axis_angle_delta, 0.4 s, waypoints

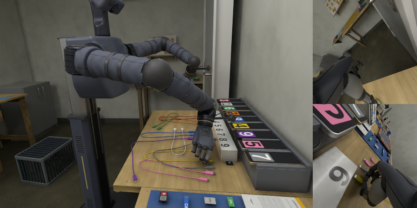R 518 -194 1, -19 -2 -98, 10 -100 0, 0, tips 18 39 108, 19 52 109, 7 44 63, -10 43 56, -22 42 51. L 389 413 144, -18 -7 -98, 34 -94 0, 71, tips 15 12 123, 15 -104 124, 6 -43 74, -10 -40 67, -21 -39 60. Base. Camera 535 -877 432, -26 93 -28, 97 25 -5

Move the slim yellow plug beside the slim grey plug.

right position: -0.7 -0.1 2.3; rotation: 0.75 0.59 -0.30 0.2; gripper: 1.0; thumb: 0.0 -1.0 0.0; index: -0.1 1.2 -0.1; middle: 0.0 0.0 0.7; ring: 0.0 -0.2 0.9; little: 0.1 -0.1 0.5
left position: 0.0 0.0 0.0; gripper: 7.2; thumb: 0.0 0.0 0.0; index: 0.0 -0.2 0.0; middle: 0.0 0.0 0.0; ring: 0.0 0.0 0.1; little: 0.0 0.0 0.0
base: 0.0 0.0 0.0
